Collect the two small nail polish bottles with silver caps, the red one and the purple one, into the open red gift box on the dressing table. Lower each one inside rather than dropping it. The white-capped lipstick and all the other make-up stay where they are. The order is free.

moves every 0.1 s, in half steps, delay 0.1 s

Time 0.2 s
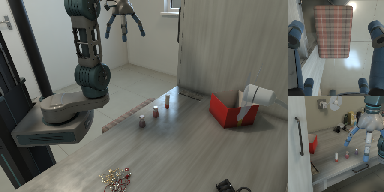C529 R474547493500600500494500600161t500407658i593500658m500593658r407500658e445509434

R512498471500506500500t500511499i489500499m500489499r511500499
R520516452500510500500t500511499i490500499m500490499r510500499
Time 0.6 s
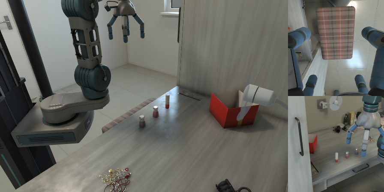C529 R476548488500600500499500600137t500423657i579500657m500579657r421500657e444509429

R531558421500522500500t500513500i488500500m500488500r512500500
R531562421500524500500t500512500i488500500m500488500r512500500
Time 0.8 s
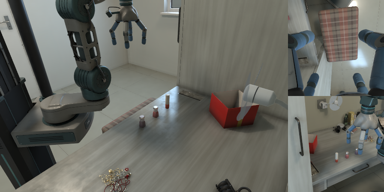C529 R480555477500600500507500600118t500433657i570500658m500570658r430500658e442509422

R531562421500524500500t500512500i488500500m500488500r512500500
R529562421500526500500t500512500i488500500m500488500r512500500
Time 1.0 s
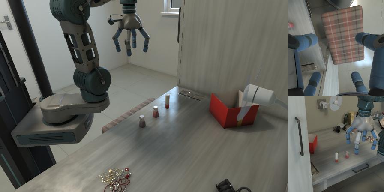C529 R484562469500600500517500599103t500441657i563500658m500563658r437500658e440510415

R528564424500526498500t500512500i488500500m500488500r512500500e485502454
R528564426499526494500t500512500i488500500m500488500r512500500
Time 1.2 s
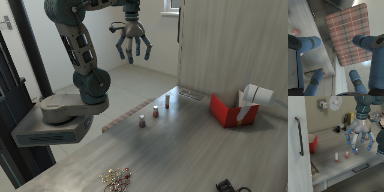C529 R487568460500600500526500597088t500449657i555500658m500555658r445500658e437510410

R525560433495524487500t500512500i488500500m500488500r512500500
R522552444489520478500t500512500i488500500m500488500r512500500
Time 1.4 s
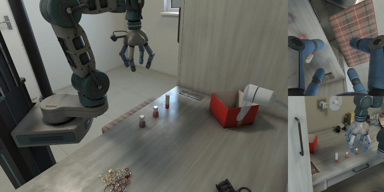C529 R490575452502600499535500594073t500456657i548500658m500548658r452500658e436510405

R519546448485516473500t500512500i488500500m500488500r513500500
R515542451487514468500t500512500i487500500m500487500r513500500
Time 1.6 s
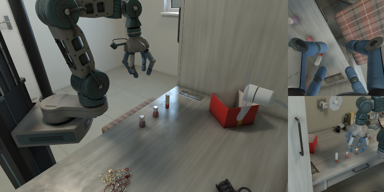C529 R492581446511599495542500591058t500464658i541500658m500541658r459500658e435511402

R514540454486514466500t500505500i487500500m500487500r513500500
R514540456486512466500t500504500i494500500m500494500r506500500
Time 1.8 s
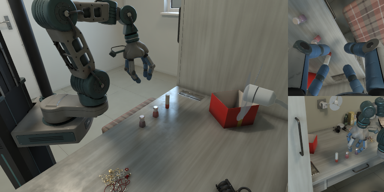C529 R494584442519598491545500589047t500470658i536500658m500536658r465500658e434512398

R518542455487512468500t500502500i494500500m500494500r506500500e517504476
R518544453488512468500t500505499i495500498m500495498r505500498e526496478
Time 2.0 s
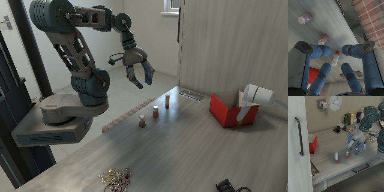C529 R496590436533593484550498586038t500472658i529500658m500529658r471500658e434513395

R517540457490508474500t500501499i498500499m500498499r502500499e524488486
R513530468494504483500t500499500i499500500m500499500r501500500e513486495
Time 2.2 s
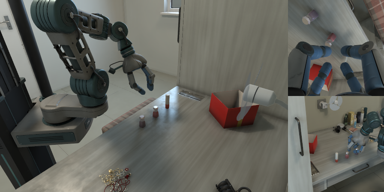C529 R499595430542588478554495584032t500475657i526500657m500526657r474500657e437513393

R507520478498502492500t500499501e503490497
hold
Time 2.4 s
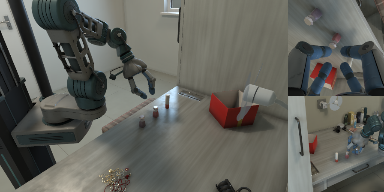C529 R500598427546585476555494584033t500474657i526500657m500526657r474500657e438511392

hold
hold
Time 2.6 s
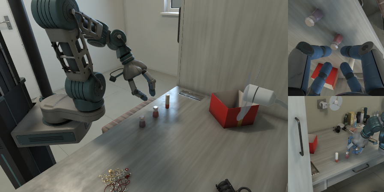C529 R500598426547585476555494583033t500474658i526500657m500526657r474500657e438511392

hold
R505510495
R510522491
